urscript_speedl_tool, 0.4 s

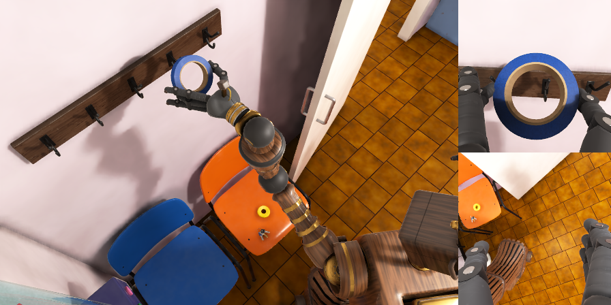R 894 1245 621, -27 91 33, 92 14 37, 126, tips 0 -75 145, 23 74 147, 0 74 147, -23 74 147. L -113 746 602, -71 -2 71, 70 5 71, 104, tips 0 63 145, 23 -84 143, 0 -58 147, -23 -88 141. Camera 2423, -2 89 45, 100 3 0

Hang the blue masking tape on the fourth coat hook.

speedl(in_tool([0.000, 0.000, 0.000, 0.00, 0.00, 0.00]), a=5) # right
rq_move(0) # right
set_thumb([0.000, 0.000, 0.000]) # right
set_index([0.000, 0.000, 0.000]) # right
set_middle([0.000, 0.000, 0.000]) # right
set_ring([0.000, 0.000, 0.000]) # right
speedl(in_tool([-0.031, 0.067, 0.086, 0.05, 0.03, 0.02]), a=5) # left
rq_move(75) # left
set_thumb([0.000, 0.000, 0.000]) # left
set_index([0.000, 0.000, 0.000]) # left
set_middle([0.000, 0.000, 0.000]) # left
set_ring([0.000, 0.000, 0.000]) # left
